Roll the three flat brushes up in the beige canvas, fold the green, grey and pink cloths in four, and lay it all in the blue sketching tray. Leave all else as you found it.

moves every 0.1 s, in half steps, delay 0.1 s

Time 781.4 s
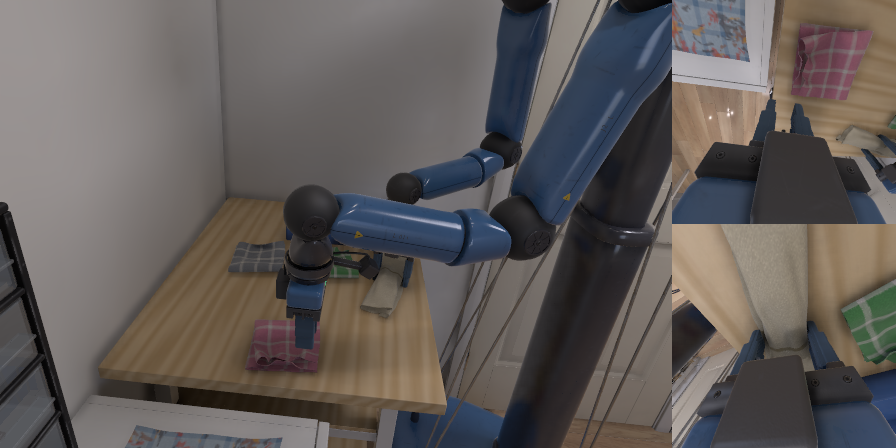C527 R543645472500600500405500532058e609573516 L496620390500600509510491599025e575570399

hold
hold
R500500500500500500495
hold
R500500500500500500497
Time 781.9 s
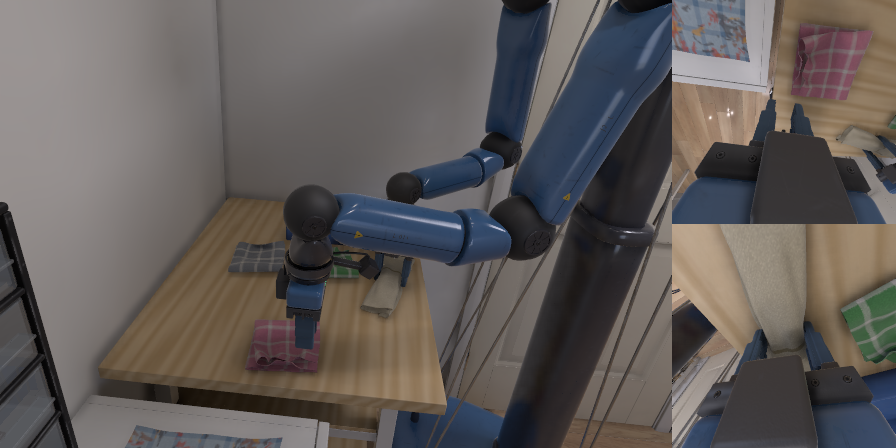C527 R543645472500600500405500533053e609573516 L496620390500600509510491599025e575570399

hold
hold
hold
R500500500500500500495
hold
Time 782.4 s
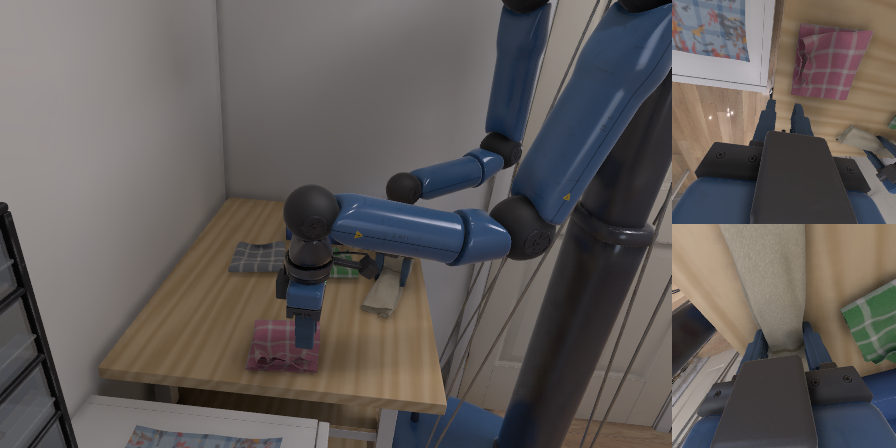C527 R543645472500600500405500533050e609573516 L496620390500600509510491599025e575570399

hold
hold
R502500499500500500495
hold
hold
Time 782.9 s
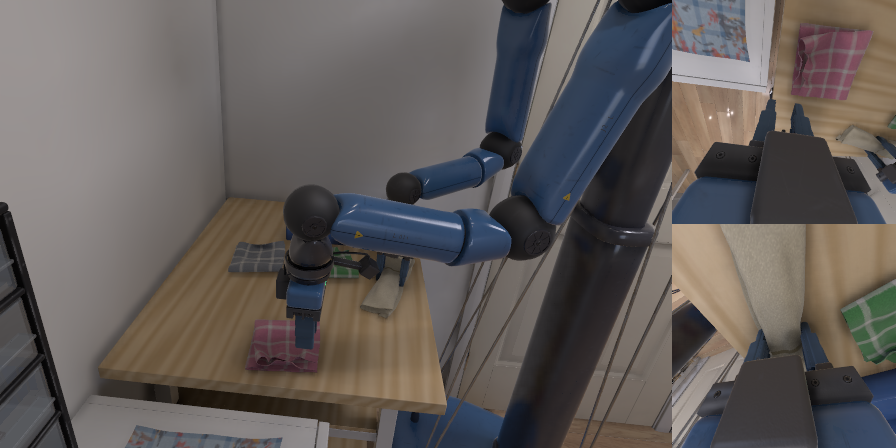C527 R543645472500600500405500532046e609573516 L496620390500600509510491599025e575570399

R501500502500500500495
hold
R500500500
hold
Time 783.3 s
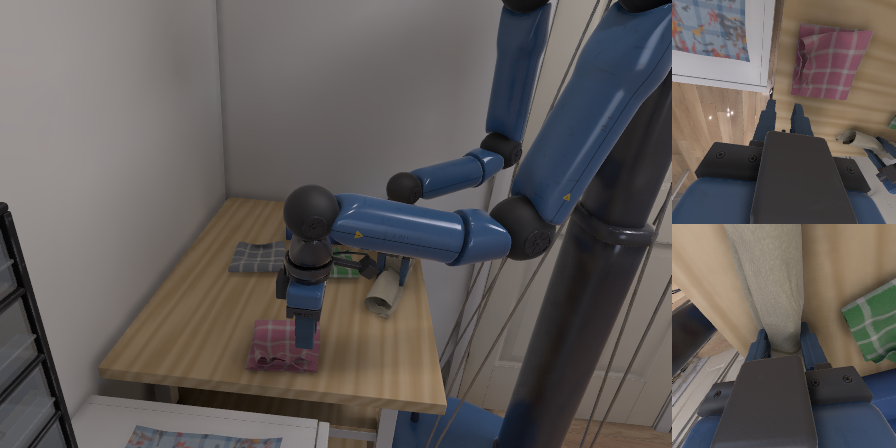C527 R543644472500600500405500532043e609573517 L496620390500600509510491599025e575570399

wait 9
R500498500
R500496500
R500492500
R500490500
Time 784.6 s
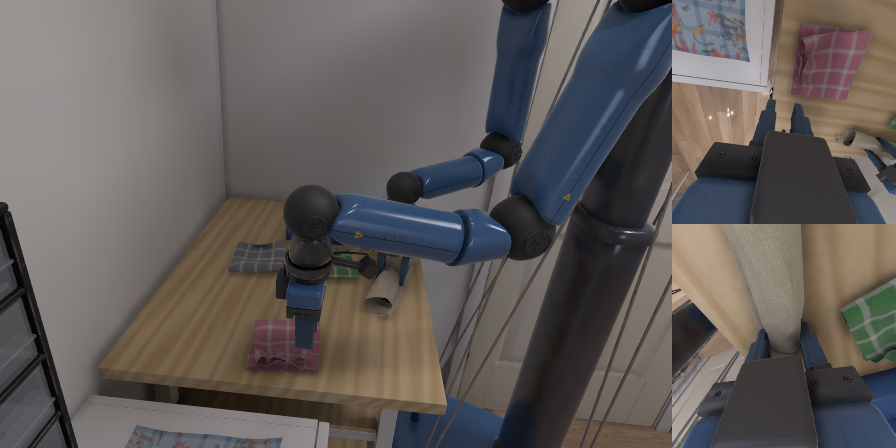C527 R543644472500600500405500532043e609573517 L496620390500600509510491599025e575570399

R500488500
R500488500
R500484500
R502482501
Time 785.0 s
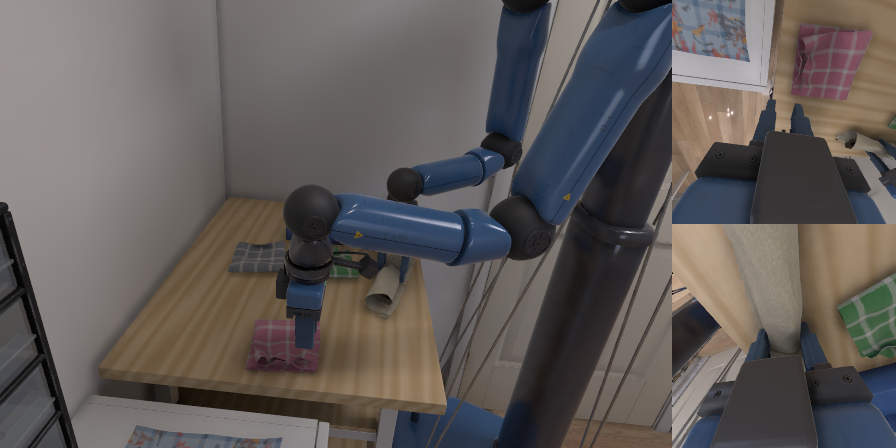C527 R543641472500600500405500532043e609573517 L496620390500600509510491599025e575570399

R500478500
R500476500
R500476500
R500478500
